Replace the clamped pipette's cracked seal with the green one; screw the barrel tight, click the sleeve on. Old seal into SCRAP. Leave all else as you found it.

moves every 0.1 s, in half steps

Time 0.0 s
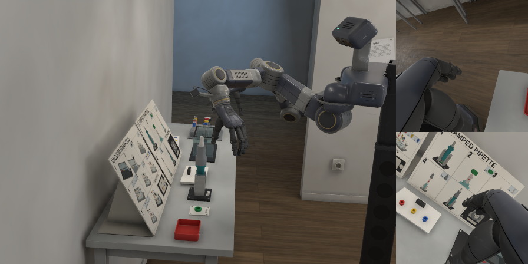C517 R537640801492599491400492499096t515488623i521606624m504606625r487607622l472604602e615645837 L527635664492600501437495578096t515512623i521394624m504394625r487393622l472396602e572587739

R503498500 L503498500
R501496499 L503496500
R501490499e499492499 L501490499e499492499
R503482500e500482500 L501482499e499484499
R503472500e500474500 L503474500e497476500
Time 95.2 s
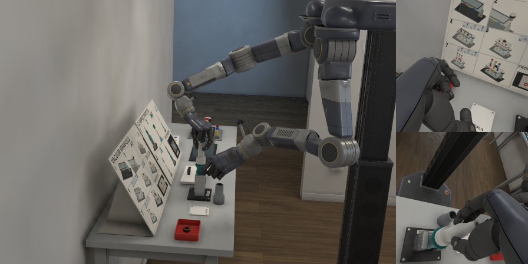C517 R509657729500600500588500453016t515530624i524561625m506561625r490543556l478542551e547576764 L518665680464580548580500560023t516480606i517426608m506456574r490460566l479461559e608619611

Re483464493
Re482464489
Re485466486
Re485468484
R503498500500518500500e494476503
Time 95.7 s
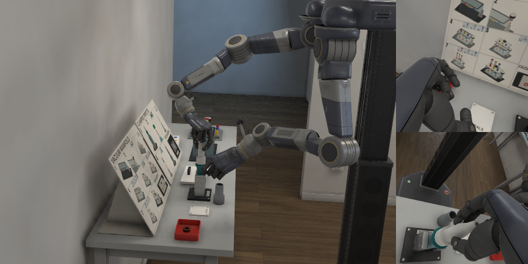C517 R509657729500600500588500453016t515530624i524561625m506561625r490543556l478542551e543566762 L518665680464580548580500560023t516480606i517426608m506456574r490460566l479461559e608619611

R503498500500548500500
R503498500499574501500
R503498500499594501500
R503498500500606500500
R503498500500608500500t504520494
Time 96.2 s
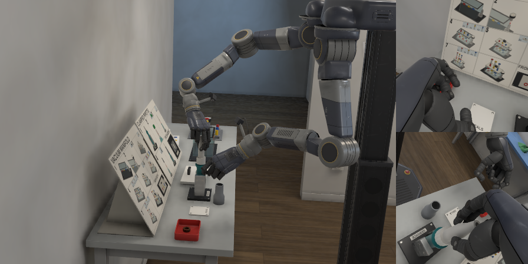C517 R509657729500600500533500406016t514530624i524561625m506561625r490543556l478542551e552562781 L518665680464580548580500560023t516480606i517426608m506456574r490460566l479461559e608619611

R503500500499608501500e552470567
R501500499499608501500
R503498497500606500500
R504500496500604500500
R503498495499590501500
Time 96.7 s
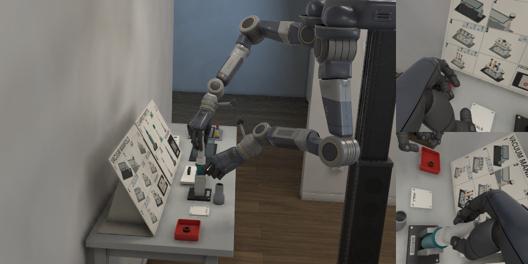C517 R509657729501600500436500423016t515530624i523561625m506561625r490543556l478542551e557548789 L518665680464580548580500560023t516480606i517426608m506456574r490460566l479461559e608619611

R503498497500564503500e464462460 Le500502503
R503498497501544501500e481492476
R503498497503536500500e485500481
R503498497501534499500
R503498497500534500500e493508493
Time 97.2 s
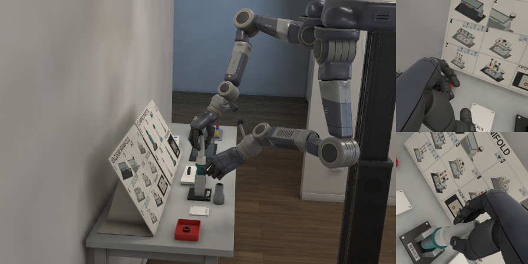C517 R509657729500600499408500461016t515531624i524561625m506561625r490543556l478542551e551542782 L518665680464580548580500560023t516480606i517426608m506456574r490460566l479461559e608619611

R500498497499552501500e503536506
R500498497499582501500e516578518
R502500496500600500500e527622516
R503500497501606499500
R501500499501608499500t502520493i499490497
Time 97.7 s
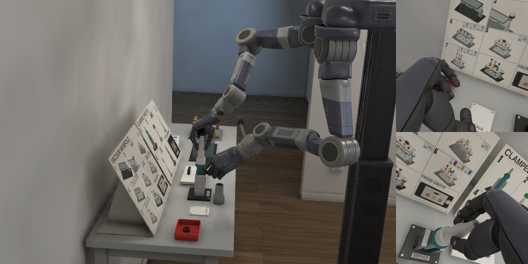C517 R509657729500600499407500537016t516530624i524561625m506561625r490543556l478542551e555565783 L518665680464580548580500560023t516480606i517426608m506456574r490460566l479461559e608619611

R500500497501610499500
R500498497500610500500e481566428
R501500499501608501500e474542424
R500500497501608501500e477532424
R500498497500610500500
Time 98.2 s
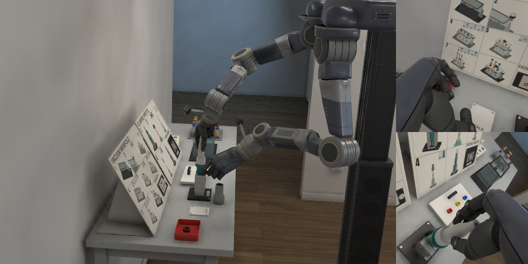C517 R509657729499600500485500599015t515531624i525561625m506561625r490543556l478542551e550580765 L518665680464580548580500561023t516480606i517426608m506456574r490460566l479461559e608619611

R500500500500608500500e491526439
R500500500500608500500
R501498499500590500500
R503500500500558500500
R503500500500536500500
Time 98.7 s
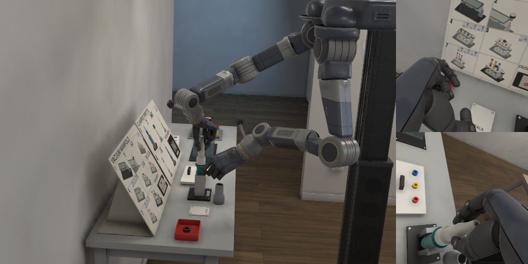C517 R509657729500600500566500575015t515531624i525561625m506561625r490543556l478542551e549586752 L518665680464580548580500560023t516480606i517426608m506456574r490460566l479461559e608619611

R501498499500530500500e505512485
R501498499499528501500e515532478
R503498500499520501500e515530481
R503500500501508501500
hold
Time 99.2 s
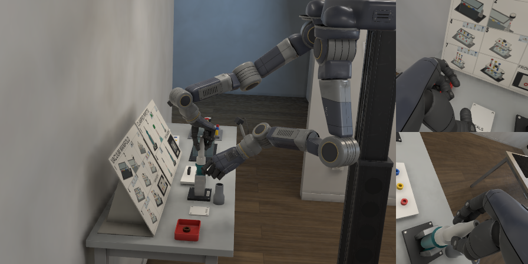C517 R509657729500600500581500559015t515531624i525561625m506561625r490543556l478542551e551591749 L518665680464580548580500560023t516480606i517426608m506456574r490460566l479461559e608619611

hold
hold
hold
Rt504520493
R503500503
hold
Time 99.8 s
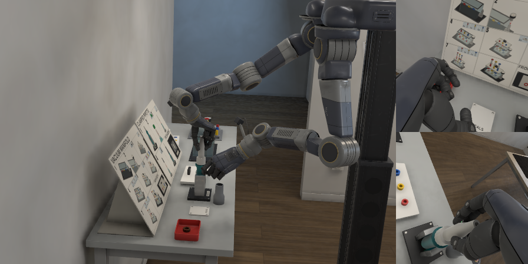C517 R509657729500600500580500560015t515531624i525561625m506561625r490543556l478542551e551591749 L518665680464580548580500560023t516480606i517426608m506456574r490460566l479461559e608619611

hold
R503500503500496500500t502512496i498494498m499494497
R503500503500488500500t500502500i500499500m500499500
R503500500500468500500t500499500i500501500m500501500
R503500500500444500500t500498500i501503500m501503500
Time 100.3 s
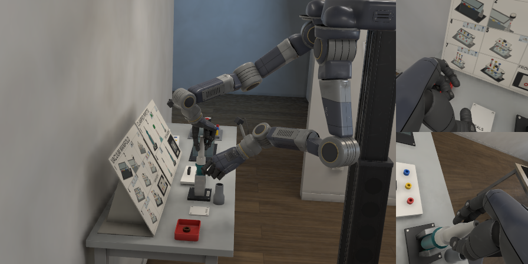C517 R509657729500600500568500573018t516529624i525562626m506562625r490543556l478542551e552591750 L518665680464580548580500560023t516480606i517426608m506456574r490460566l479461559e608619611

R501500501500420500500t500497500i500504500m500504500
R501500501500402500500t499495500i500507500m500507500r500499501l500499501e513498547
R503498500500394500500t499495500i499505500r500499502l500499504
R503498500500392500500t499498500r500498506l500499503e518486568
R503500500500392500500m500501500r500499504l501499506
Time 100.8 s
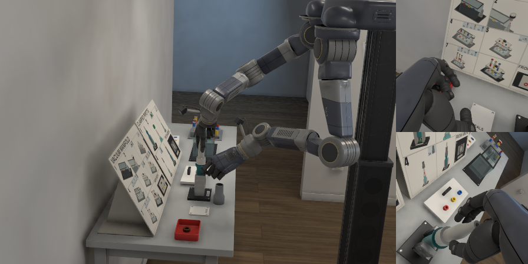C517 R509657729500600500478500597030t515524624i524569626m506569625r490541560l478540554e556590764 L518665680464580548580500560023t516480606i517426608m506456574r490460566l479461559e608619611

R501498499500392500500t500501500r500497504l501499504e520464579
R501498499499394501500r500498504l501499504e520450582
R503500500500394500500l500500502e524442581
R503498500500392500500e524430575
R503498500499392501500r500501501l500500501e522422566
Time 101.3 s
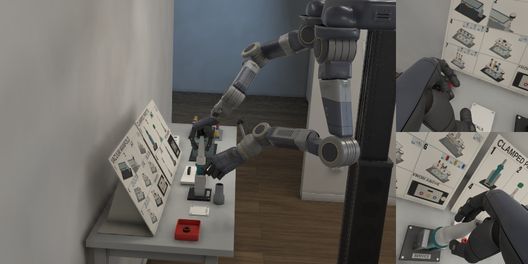C517 R509657729500600500404500530030t515524624i524569625m506569625r490539564l478539559e563576785 L518665680464580548580500560023t516480606i517426608m506456574r490460566l479461559e608619611

R503498500499394501500r500501501e513410553
R500498500500394500500r500501501
R499498499500396500500
R496498498499398501500r500500501
R493494498496398501500
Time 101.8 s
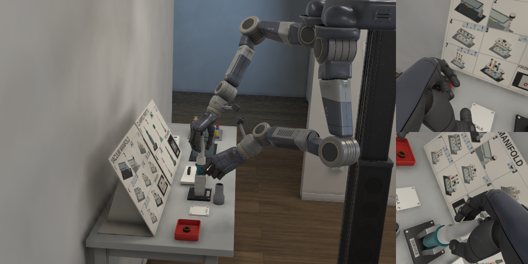C517 R510658729500600501425500434030t515524624i524569625m506569625r490540566l478539560e559551791 L518665680464580548580500560023t516480606i517426608m506456574r490460566l479461559e608619611

R492492497496398501500e446446443
R493492495499396501500e463490456 Le501500501
R500498497501394499500e475528469 Le501506501
R500498497501392499500e480560472
R499496499500392500500e479574465
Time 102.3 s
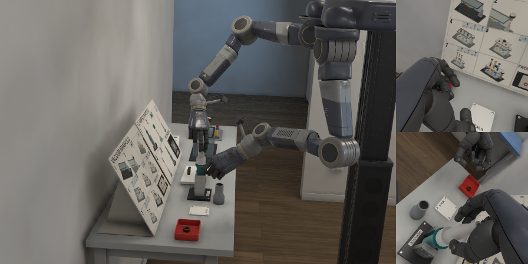C517 R510657729500600500518500402030t515524624i524569625m506569625r490540566l478539560e550550780 L518665680464580548580500560023t516480606i517426608m506456574r490460566l479461559e608619611

R499498499500394500500e476578449
R499498499500396500500e471562429
R499500496500406500500
R499498493500422500500e473528425
R500496492500452500500
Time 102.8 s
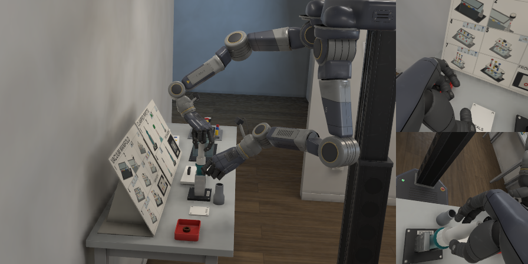C517 R509657729500600500586500449030t515524624i524569625m506569625r490540566l478539560e543563763 L518665680464580548580500560023t516480606i517426608m506456574r490460566l479461559e608619611

R500498494500482500500
hold
hold
hold
hold
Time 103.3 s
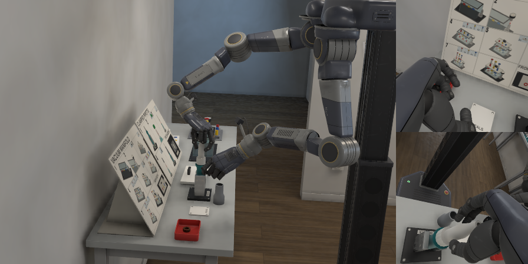C517 R509657729500600500588500453030t515524624i524569625m506569625r490540566l478539560e542564761 L518665680464580548580500560023t516480606i517426608m506456574r490460566l479461559e608619611

R502498496
R502498496
hold
hold
hold
Re507516505
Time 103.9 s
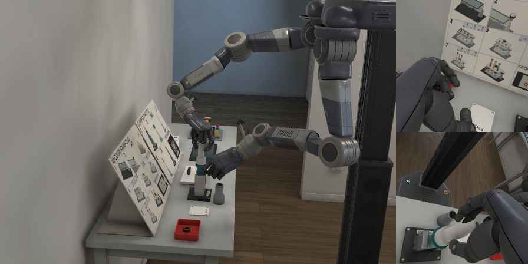C517 R509657729500600500588500453030t515524624i524569625m506569625r490540566l478539560e542564760 L518665680464580548580500560023t516480606i517426608m506456574r490460566l479461559e608619611

Re514530512
Re515536511
Re518536508
Re515536502
Re516536499
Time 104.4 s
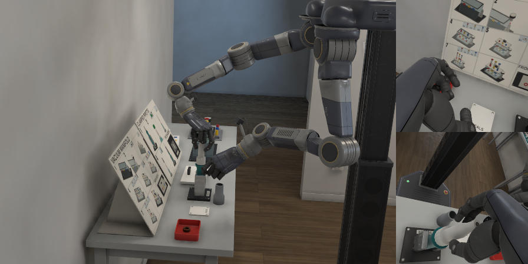C517 R509657729500600499588500452030t515524624i524569625m506569625r490540566l478539560e546573764 L518665680464580548580500560023t516480606i517426608m506456574r490460566l479461559e608619611

Re514534498
R503498497e513534494
Re513534491
Re513532488
Re514532485
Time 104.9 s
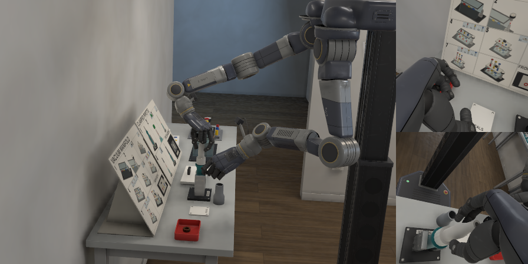C517 R509657729500600499588500452030t515524624i524569625m506569625r490540566l478539560e551583763 L518665680464580548580500560023t516480606i517426608m506456574r490460566l479461559e608619611

Re512530481
Re511528479
Re510526478
Re511526477
Re510524475
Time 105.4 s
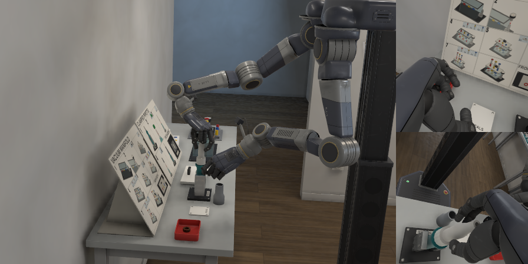C517 R509657729500600499588499452030t515524624i524569625m506569625r490540566l478539560e554591758 L518665680464580548580500560023t516480606i517426608m506456574r490460566l479461559e608619611

Re509520474
Re507518472
Re506516471
Re504514469
Re504512469
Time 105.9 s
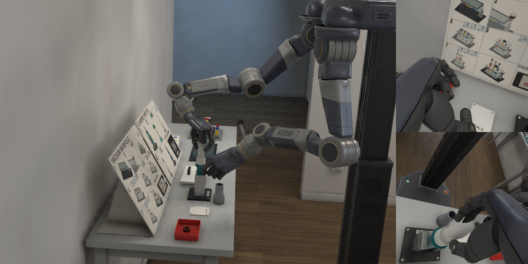C517 R509657729500600499588499452030t515524624i524569625m506569625r490540566l478539560e557597750 L518665680464580548580500560023t516480606i517426608m506456574r490460566l479461559e608619611

Re503510468
Re503508468
Re501506475
hold
hold
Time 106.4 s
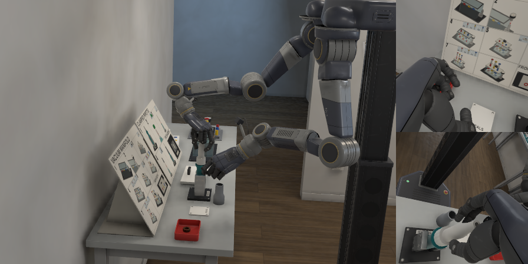C517 R509657729500600500588500452030t515524624i524569625m506569625r490540566l478539560e558599744 L518665680464580548580500560023t516480606i517426608m506456574r490460566l479461559e608619611

Rt500501500i500499500
Rt500505500i500494500m500495500
hold
Rt500505500i500494500m500495500
Rt500499500i500494500m500495500
Rt500499500i500496500m500495500
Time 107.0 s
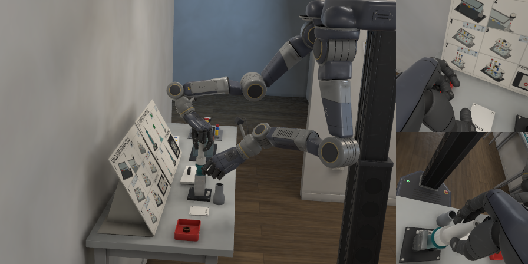C517 R509657729500600500588500452020t515528625i524563626m506563625r490540566l478539560e558599744 L518665680464580548580500560023t516480606i517426608m506456574r490460566l479461559e608619611

Ri499499500m500495500
Ri499500499m500498500
Rt501510498i499493498m500497498r500500499l500500499
R501500501t501516496i499490497m500495497r500500497l501500497
Rt501516495i499490497m500494496
Ri498490497m499493497r500500497
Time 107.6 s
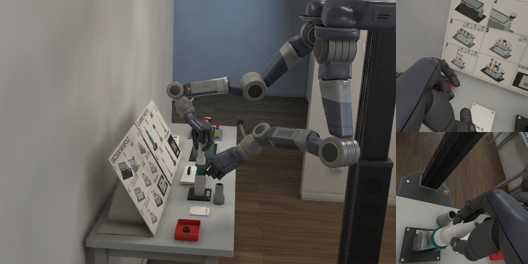C517 R509657729500600500588500452016t514529624i524561626m507560625r490540564l479539557e558599744 L518665680464580548580500560023t516480606i517426608m506456574r490460566l479461559e608619611

Rr500500497l501500497e496492520
Rt502514496e494486532
Ri498490497m500495498r500500497e493484531
Rt503517495i498489496m500494497r500500497l500500498e493484528
Rt503519494i498488496m500493497l500500498e493484528
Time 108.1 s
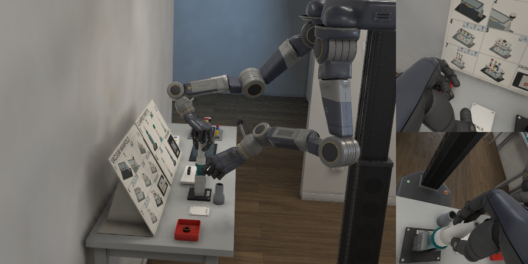C517 R509657729500600500588500453016t514529624i524561626m506559624r491540560l479539554e557596750 L518665680464580548580500560023t516480606i517426608m506456574r490460566l479461559e608619611

Rt503521494i497487496m500492497r500501498e490480528
Rl500501498e490478525
Rr499501499e489476523
Rt503517495i498488496m500493497r499501499e489476523
Rt503519494i498486495m500492497l500501499e486474520
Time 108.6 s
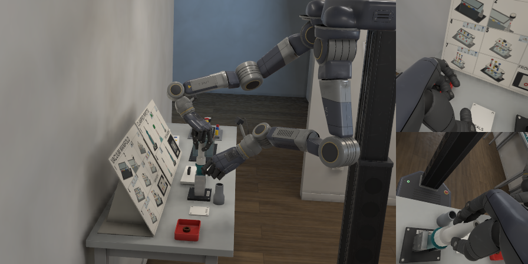C517 R509657729500600500588500452016t514530624i523561626m506559625r490541557l479540552e554591758 L518665680464580548580500560023t516480606i517426608m506456574r490460566l479461559e608619611

Rt503521493m500492496r500501499e486472518
Rr500501499e486470515
Rl500501500e485470513
Re484468512
Rr500502499e484466509
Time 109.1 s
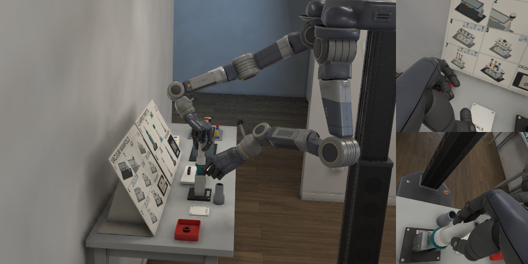C517 R509657729500600500588500452015t514530624i524561626m506560625r490542556l478542551e551583763 L518665680464580548580500560023t516480606i517426608m506456574r490460566l479461559e608619611

Re483466505
Re484466501
Re485466498
Re483466496
Re483468493
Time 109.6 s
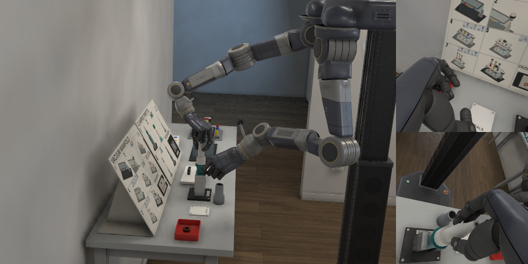C517 R509657729500600500588500452015t514530624i524560626m506560625r490543556l478542551e546573764 L518665680464580548580500560023t516480606i517426608m506456574r490460566l479461559e608619611

Re485468489
Re484468485
Re485466484
R503498500501518501500
R503498500501548501500
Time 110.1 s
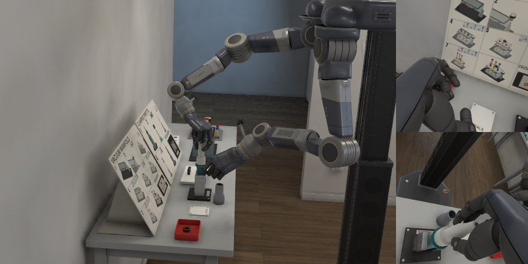C517 R509657729500600500585500447015t513530624i524560626m506560625r490543556l478542551e543565763 L518665680464580548580500560023t516480606i517426608m506456574r490460566l479461559e608619611

R503500500499576501500e530492570
R501500501499596501500t506521493
R501500501499606501500
R503500500499610501500
R503500500500610500500
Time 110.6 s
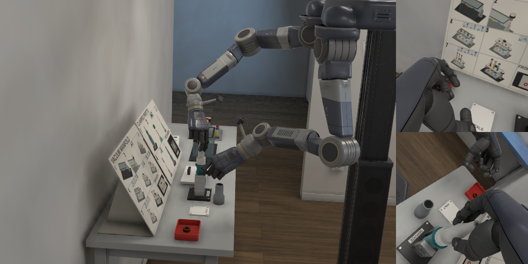C517 R509657729500600500512500401015t512530624i524560626m506560625r490543556l478542551e556561785 L518665680464580548580500560023t516480606i517426608m506456574r490460566l479461559e608619611

R503500500500608500500
R503500497499604501500t507520493m499490496
R504500496499600501500
R503498495499588501500e449428449 Le500502503
R502498496499566501500e461460457 Le501502504
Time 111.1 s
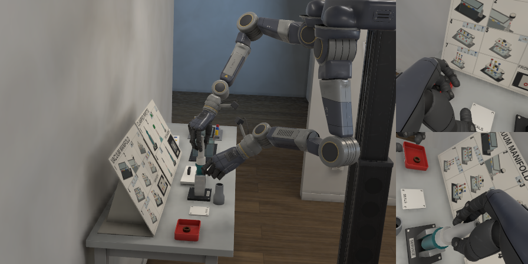C517 R509657729500600499425499434015t513530624i524560626m506560625r490543556l478542551e555545786 L518665680464580548580500560023t516480606i517426608m506456574r490460566l479461559e608619611

R503498497501550501500e477488472
R503498497503544500500e484500479
R503498497501542499500
R503498497500552500500e497526497
R502500496500578503500e513572515
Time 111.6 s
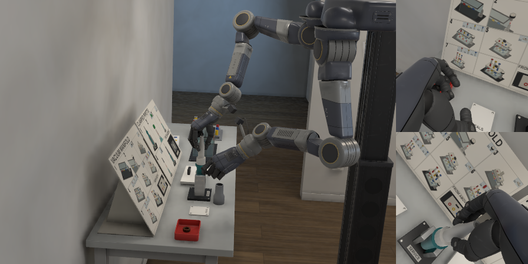C517 R509657729499600500403499476015t514529624i524560626m506559625r490543556l478542551e552546783 L518665680464580548580500560023t516480606i517426608m506456574r490460566l479461559e608619611

R502500496500598500500t507521493m500492497e527620516
R503498497499606499500e520624493
R503498497500610500500
R502500496500610500500e484582434
R502500496500608500500
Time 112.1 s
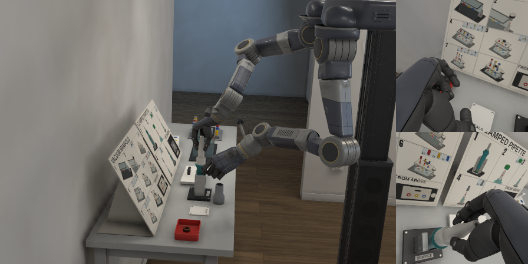C517 R509657729500600500427500569015t515529624i524560626m506559625r490543556l478542551e554574777 L518665680464580548580500560023t516480606i517426608m506456574r490460566l479461559e608619612

R502500496500608500500e477548424
R502500496500610500500e474532424
R502500496500610500500
R500498497500608500500e489526434
R500500497500608503500t504521494i497486495m500493497
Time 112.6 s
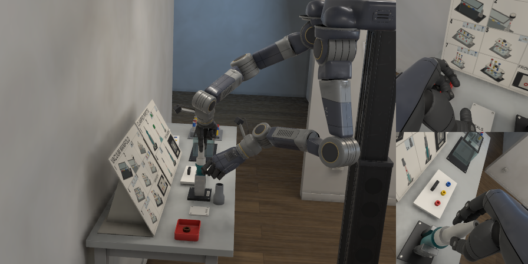C517 R509657729501600500522500597015t516529624i524560626m506559625r490543556l478542551e550584758 L518665680464580548580500560023t516480606i517426608m506456574r490460566l479461559e608619612

R500500497500596503500
R501500499500566500500
R500500500500540500500
R500500500499530501500
R499498499500530503500e509520484
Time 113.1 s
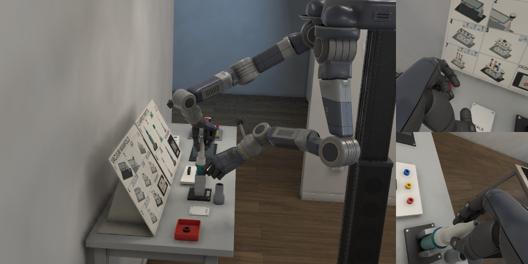C517 R509658729500600500574500568015t515530624i524561626m506560625r490543556l478542551e549586751 L518665680464580548580500560023t516480606i517426608m506456574r490460566l479461559e608619612

R501500499501524501500e515530478
R501500499500510500500
hold
hold
R503500500500496500500t503515495i498489496m499493497
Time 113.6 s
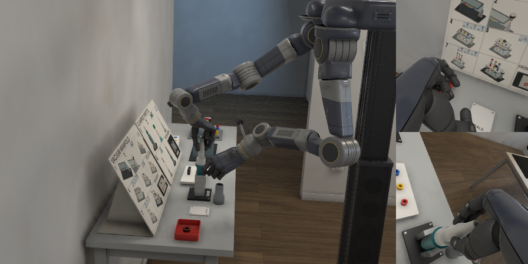C517 R509657729500600500580500560015t515530624i524561626m506560625r490543556l478542551e551590748 L518665680464580548580500560023t516480606i517426608m506456574r490460566l479461559e608619612

R501500499500488500500t501505499i499496499m500498499
R501500499501468501500t500499500i500501500m500501500
R503500500500444503500t500498500i500502500m501503500
R501500501499418501500t500497500i500503500m500504500
R499498501500400500500t500496500i500503500m500505500
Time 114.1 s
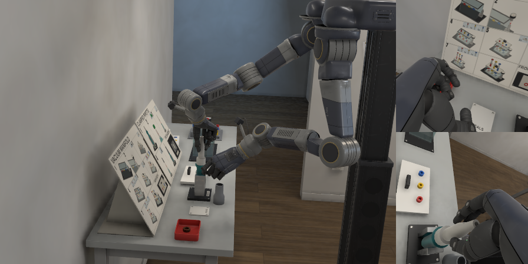C517 R509658729499600500548500587021t515528624i524564626m506563625r490543556l478542551e553592753 L518665680464580548580500560023t516480606i517426608m506456574r490460566l479461559e608619612

R500498500501394499500t500495500i499507499m500507500r500498504l501498502e515492556
R503500500501392501500t500498500i499505499m500506500l500499503
R503500500501392501500i500503499m500503500r500498507l501498506e519476575
R504498499500394500500r500500504l500499503
R503498500500394500500r500500502l501498503e520452582
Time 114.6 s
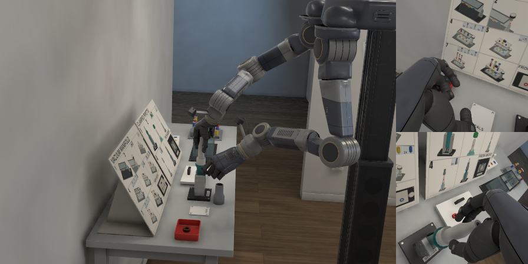C517 R509657729499600500449499586030t515524624i524570625m506570625r490541562l479540556e559587772 L518665680464580548580500560023t516480606i517426608m506456574r490460566l479461559e608619612

R503500500500392500500r500500502l500499503
R503500500501392499500e523430576
R503498500500394500500r500500502e516414566
R501498501500394500500r500500502
R500498500500394500500e498402534
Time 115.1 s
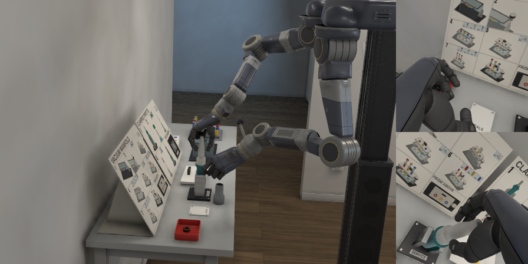C517 R510658729500600501400500499030t515524625i524570625m506569625r490541565l478539559e564567791 L518665680464580548580500560023t516480606i517426608m506456574r490460566l479461559e608619612

R499496499499396499500r500499501
R497496500497398500500r500499501
R494494500499404501500
R492494497499412501500e452450449
R492494494499410501500e463484456 Le497498500
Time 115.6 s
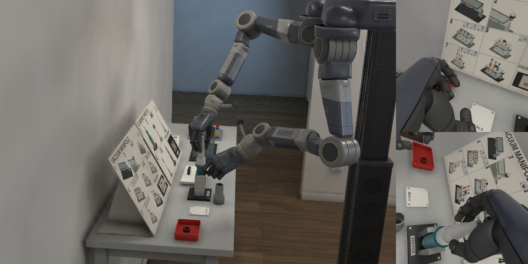C517 R509658729499600500443500418030t515524625i524570625m506569625r490540566l478539559e554544785 L518665680464580548580500561023t516480606i517426608m506456574r490460566l479461559e608618612

R499498496499400499500e473516467
R501496499499394499500e483546475 Le499506499
R500496500500394500500e483566472
R500498497500394500500e481574458
R500498497501394499500e474578438
